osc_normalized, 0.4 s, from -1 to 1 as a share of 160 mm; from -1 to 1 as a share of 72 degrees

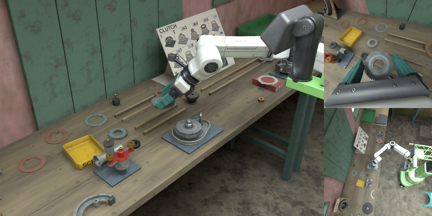R 935 135 978, 59 37 -72, 53 -85 1, 83. Base. Camera 157 918 1625, 60 -60 -53, -71 -70 -2

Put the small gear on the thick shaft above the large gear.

[-0.425, -0.255, -0.201, 0.005, 0.005, 0.157, -0.55, 0.000, 0.000, 0.000]
